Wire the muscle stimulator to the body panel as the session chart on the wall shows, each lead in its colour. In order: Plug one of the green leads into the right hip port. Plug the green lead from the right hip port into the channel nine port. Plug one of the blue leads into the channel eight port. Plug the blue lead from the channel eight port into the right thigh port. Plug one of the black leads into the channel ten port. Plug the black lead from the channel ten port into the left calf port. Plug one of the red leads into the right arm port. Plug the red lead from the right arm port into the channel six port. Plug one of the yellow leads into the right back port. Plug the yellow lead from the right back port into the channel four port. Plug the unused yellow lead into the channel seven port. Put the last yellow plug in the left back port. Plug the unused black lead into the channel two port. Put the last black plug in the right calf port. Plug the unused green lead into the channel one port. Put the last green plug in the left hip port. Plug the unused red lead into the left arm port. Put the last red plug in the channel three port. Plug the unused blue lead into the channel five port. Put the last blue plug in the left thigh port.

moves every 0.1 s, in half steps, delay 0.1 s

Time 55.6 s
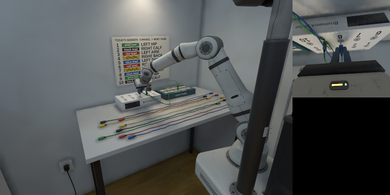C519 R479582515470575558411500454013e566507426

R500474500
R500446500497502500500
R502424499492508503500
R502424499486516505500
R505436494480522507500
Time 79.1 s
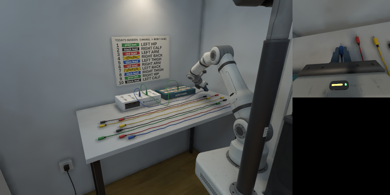C519 R617595560564570532537508407013e596516457

R461456474510524530500
R460458475511524532500
R458460473511524532500
R460462472511522532500
R459464471510522530500
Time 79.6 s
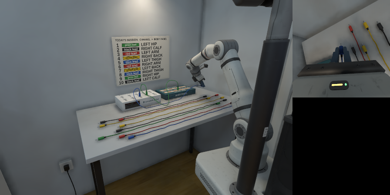C519 R607585554549583528513524404013e597510449

R460466469510522530500
R460468469511524532500
R460470469509524533500
R459470468509522533500
R458472469511522532500
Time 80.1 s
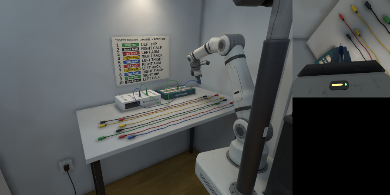C519 R597577546530591527486533406013e598504440

R457470472511522532500
R455472476510522530500
R454472484510522530500
R452474493510524530500
R451476508511524532500
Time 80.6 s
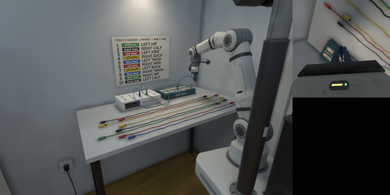C519 R585569540511594532460534415013e599500431

R455478523511522532500
R461484538511522532500
R470488547511522532500
R477492554511522532500
R484492556511522532500
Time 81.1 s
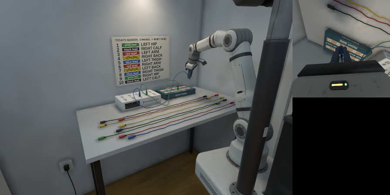C519 R575565548493591540436526428013e599502435

R490496557511524532500
R490498557512524531500
R491504556512522531500
R490514554512522531500
R491540546510522530500
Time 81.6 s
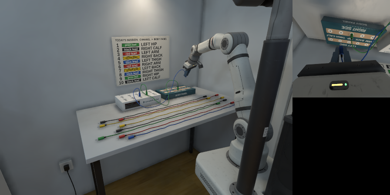C519 R573565562478583551418512445013e600505442

R493562535510520527500
R500582520507514520500
R502586506505508511500
R502570499
R499548498
